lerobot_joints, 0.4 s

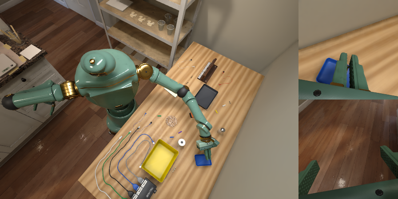R joints 167 81 66 124 -9 -146 47, 34 -565 52, 67 -54 -51, -50 -84 23, 110. L joints 60 52 -31 73 -137 56 -14, 720 467 127, 82 -6 -57, -7 -100 0, 7. Torso joints 239. Base. Camera 671 83 1108, -41 14 -90, 31 95 1
{"right_j1.pos": 166.7, "right_j2.pos": 81.2, "right_j3.pos": 66.4, "right_j4.pos": 124.4, "right_j5.pos": -8.8, "right_j6.pos": -145.6, "right_j7.pos": 47.1, "right_grip.pos": 100, "left_j1.pos": 59.5, "left_j2.pos": 51.7, "left_j3.pos": -30.6, "left_j4.pos": 73.4, "left_j5.pos": -136.5, "left_j6.pos": 55.7, "left_j7.pos": -14.2, "left_grip.pos": 6, "t1.pos": 238.9, "forward.pos": 0.0, "left.pos": 0.0, "turn_left.pos": 0.0}

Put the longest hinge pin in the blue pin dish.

{"right_j1.pos": 166.7, "right_j2.pos": 81.2, "right_j3.pos": 66.3, "right_j4.pos": 124.4, "right_j5.pos": -8.7, "right_j6.pos": -145.7, "right_j7.pos": 47.2, "right_grip.pos": 100, "left_j1.pos": 56.3, "left_j2.pos": 46.1, "left_j3.pos": -30.5, "left_j4.pos": 64.5, "left_j5.pos": -135.5, "left_j6.pos": 46.2, "left_j7.pos": -16.4, "left_grip.pos": 0, "t1.pos": 238.9, "forward.pos": 0.0, "left.pos": 0.0, "turn_left.pos": 0.0}
